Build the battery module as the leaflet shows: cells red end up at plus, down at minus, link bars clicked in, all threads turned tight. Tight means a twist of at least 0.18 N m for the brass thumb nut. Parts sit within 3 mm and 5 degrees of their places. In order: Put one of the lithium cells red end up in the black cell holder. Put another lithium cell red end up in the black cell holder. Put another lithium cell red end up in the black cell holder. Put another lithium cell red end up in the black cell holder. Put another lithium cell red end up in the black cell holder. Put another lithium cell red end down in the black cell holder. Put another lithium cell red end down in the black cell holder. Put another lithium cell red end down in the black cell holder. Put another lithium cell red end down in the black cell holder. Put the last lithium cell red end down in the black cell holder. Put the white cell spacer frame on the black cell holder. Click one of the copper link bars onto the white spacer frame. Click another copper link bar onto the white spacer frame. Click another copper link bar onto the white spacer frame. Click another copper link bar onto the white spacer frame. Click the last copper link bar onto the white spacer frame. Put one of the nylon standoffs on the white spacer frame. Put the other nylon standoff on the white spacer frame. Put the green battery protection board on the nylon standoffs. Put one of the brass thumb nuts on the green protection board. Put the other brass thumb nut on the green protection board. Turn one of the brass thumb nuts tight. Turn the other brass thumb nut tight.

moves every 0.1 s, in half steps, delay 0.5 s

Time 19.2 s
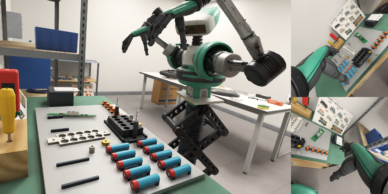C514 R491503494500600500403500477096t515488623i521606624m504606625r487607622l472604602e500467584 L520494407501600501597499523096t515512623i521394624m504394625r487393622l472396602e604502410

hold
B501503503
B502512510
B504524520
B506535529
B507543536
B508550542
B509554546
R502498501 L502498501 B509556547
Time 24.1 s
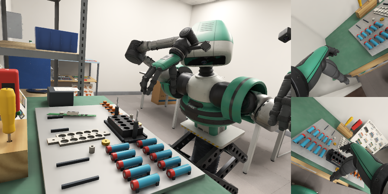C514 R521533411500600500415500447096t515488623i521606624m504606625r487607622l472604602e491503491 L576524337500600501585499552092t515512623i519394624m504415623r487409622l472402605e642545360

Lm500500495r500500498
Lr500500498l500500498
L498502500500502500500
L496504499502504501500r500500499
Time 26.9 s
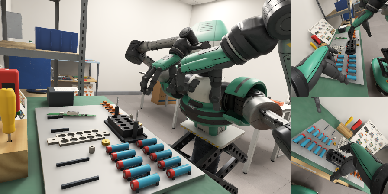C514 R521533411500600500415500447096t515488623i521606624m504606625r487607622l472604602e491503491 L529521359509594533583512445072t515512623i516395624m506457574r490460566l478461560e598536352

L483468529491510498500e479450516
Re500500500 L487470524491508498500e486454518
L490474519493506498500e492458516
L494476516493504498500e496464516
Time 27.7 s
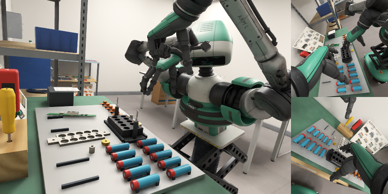C514 R521533411500600500415500447096t515488623i521606624m504606625r487607622l472604602e491503491 L518507374520596519568501426072t515512623i516395624m506457574r490460566l478461560e586513359

hold
L500500500
hold
Lt500498500i500501500
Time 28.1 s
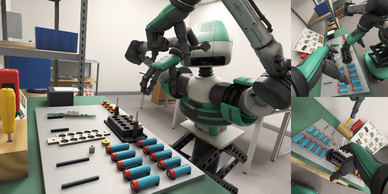C514 R521533411500600500415500447096t515488623i521606624m504606625r487607622l472604602e491503491 L518504376521597516567498425072t515512623i516395624m506457574r490460566l478461560e585509360

R487498522e493488531 L499508504501500498500t500493502i500507502
R469498551e485480570 L496522509503502497500t500488501i500511501
R455498575e481480598 L493532512503504495500t500485501i500515501
R446500588e477500605 L489538513505504495500i499512500
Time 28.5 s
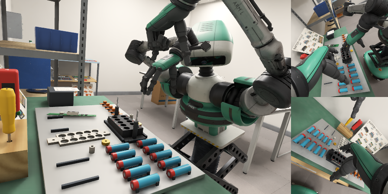C514 R521533411500600500415500447096t515488623i521606624m504606625r487607622l472604602e491503491 L518504376521597516566498425072t515512623i516395624m506457574r490460566l478461560e585509361

R443498593e477518605 L489540515505504495500t500490500i500512500
R443500593e479532606 L490548517504506493500t500489500i500512500
R442498591e488536608 L488552517506506492500t500488500i500512500
R443498593502500500500e498538608 L486556520509506494500t500490500i500512500
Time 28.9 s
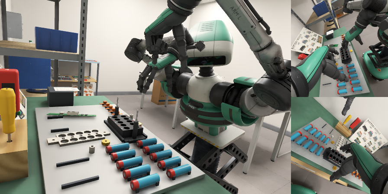C514 R515533421500600500415500447096t515488623i521606624m504606625r487607622l472604602e488500504 L517508377523596517565498424054t515500625i516407625m506457574r490460566l478461560e585511360

R443500593e508542605 L486558520508506492500t500491500i500512500
R443500593e518544605 L486556520506508492500t500491500i500505500
R443500593e527546598 L486560520506508492500t500494500i500503500
R443498593e535548597 L484558520506506492500t501490498i501513497m500500499r500500499l501500499
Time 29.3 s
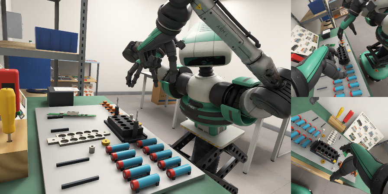C514 R502533441500600499415500447096t515488623i521606624m504606625r487607622l472604602e484506528 L515518381529594520562497422033t515487625i515422625m506457574r490460566l478461560e584516358

R445498592e541548589 L486558518506506492500t500499500i500502500m500500501r500499500l501500500
R444498590e549542580 L488560517507506494500t500495499i500505499m500500501
R445500586e548540568 L491558515507504494500t501479494i502517494m500500498r500499498l500500498
R450500581 L494554510505504495500t499500500i499498500m500499500r500500501l499500500
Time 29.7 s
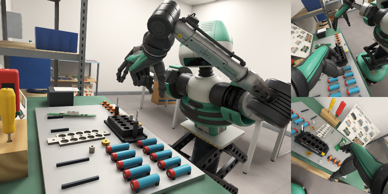C514 R490533461500600500415500447096t515488623i521606624m504606625r487607622l472604602e488516551 L512531385536591523557498418018t515477625i515431626m506457574r490460566l478461560e582522357

R456500571 L496548507i499493502r500500501l500500501
R463500559 L497548505m500500501l500500501
R478498536500500500500 L498542500500500500500t500505501
L500538500
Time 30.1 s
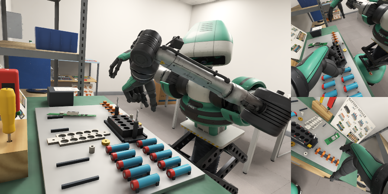C514 R478533481500600500415500447096t515488623i521606624m504606625r487607622l472604602e498526569 L510544389542587526554499416005t516468623i516440624m506457574r490459566l479461559e579528358

L500534498
L501530498
R500500500 L500524500
L500522502
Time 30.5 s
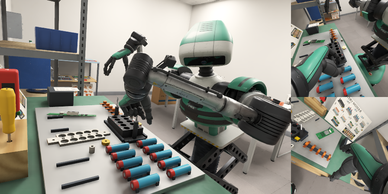C514 R470533493501600500415500447096t515488623i521606624m504606625r487607622l472604602e506531577 L509555391543586526553500415013t515473624i515434626m506456574r490459566l478461560e579533357

L500516502
L500510500e502498500
L500506500e502494500
hold
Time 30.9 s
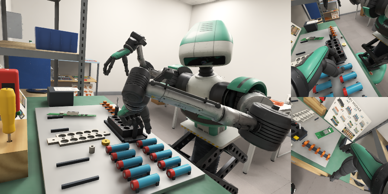C514 R470533493500600500415500447096t515488623i521606624m504606625r487607622l472604602e506531577 L509561390543586526553500415013t515473624i515434626m506456574r490459566l478461560e580536357

hold
hold
hold
hold
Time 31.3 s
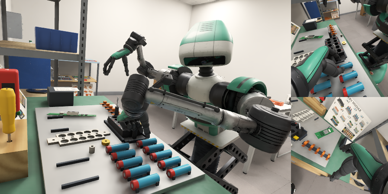C514 R470533493500600500415500447096t515488623i521606624m504606625r487607622l472604602e506531577 L509564390543586526553500415013t515473624i515434626m506456574r490459566l478461560e581536357

R500498502 L500498502
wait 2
L500512494
L501526487
L500530490
L499524496
L500516500
L502508501
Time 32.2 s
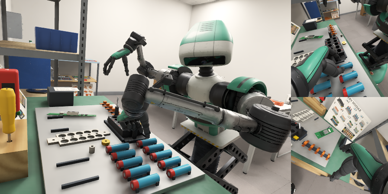C514 R470533494500600500415500447096t515488623i521606624m504606625r487607622l472604602e506531577 L509564391543586526553500415013t515473624i515434626m506456574r490459566l478461560e581537357

L502504501
hold
hold
hold
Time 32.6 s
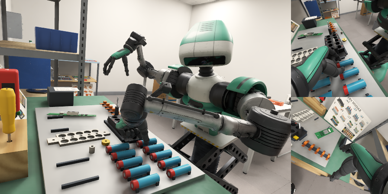C514 R470533494500600500415500447096t515488623i521606624m504606625r487607622l472604602e506531577 L509570389543586526553500415013t515473624i515434626m506456574r490459566l478461560e581539357

hold
hold
Lt500495500i500506500
hold
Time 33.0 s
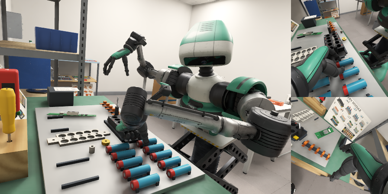C514 R470533494500600500415500447096t515488623i521606624m504606625r487607622l472604602e506531577 L509571389543586526553500415013t515473624i515434626m506456574r490459566l478461560e581539356

Li500504500
Lt500496500i500501499
R502498500 Lt500496500i500500499
hold
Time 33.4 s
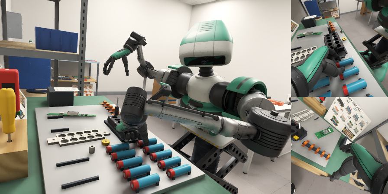C514 R470533494500600500415500447096t515488623i521606624m504606625r487607622l472604602e506531577 L509571389543586526553500415013t515473624i515434626m506456574r490459566l478461560e581539356

Lt501495499i502510498r500500499
Lt501489496i503518495m500500497r500500497l501500497
Lt502482493i504523492
Lm500500497r500500497
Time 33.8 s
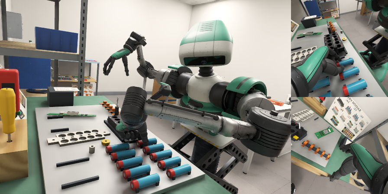C514 R470533494500600500415500447096t515488623i521606624m504606625r487607622l472604602e506531577 L509571389543586526553500415006t515468624i515436626m506456574r490459566l478461560e581539356

L501498498t502482493i503521492m500500497r500500497l501499497
L500496498m500500497r500500497
L500482500m500500497r500500497
L502466500t499492498i501512496m500500497r500500497l500500498
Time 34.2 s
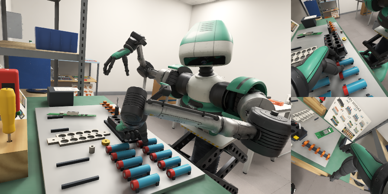C514 R470533494500600500415500447096t515488623i521606624m504606625r487607622l472604602e506531577 L509571389543586526553500415004t515466624i516438626m506456572r490459565l479461558e581539356

L501440498t499500500i501504499m500500497
L500414500t499499500i500504499m500499498r500499498l500499499e493462504
L499402504497498505500t499506502i499495502m500500508r500500507l500501506e493454504
L500434506t499502502i500499502
